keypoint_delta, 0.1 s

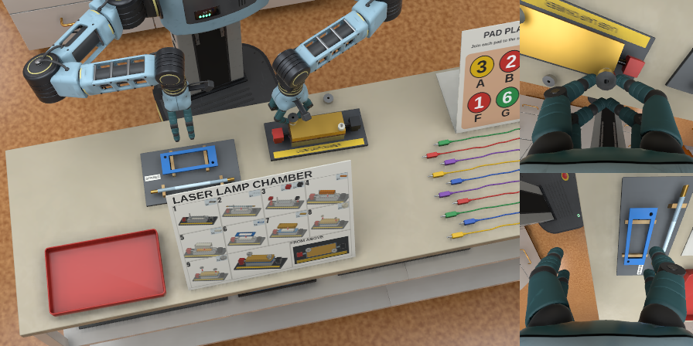R -218 1690 872, 0 100 -1, 16 -1 -99, 112, tips 19 -66 131, 19 66 131, -19 66 131, -19 -66 131. L 55 1733 894, 0 100 1, -89 1 -46, 21, tips 18 18 131, 19 -19 131, -19 -6 126, -19 6 126. Base. Camera 2625, -1 92 39, 100 1 0

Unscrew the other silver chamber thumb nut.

R500500500t500500500i500500500m500500500r500500500 L493500492524499493473499504t500483493i500525489m500510495r500490495 B500500500
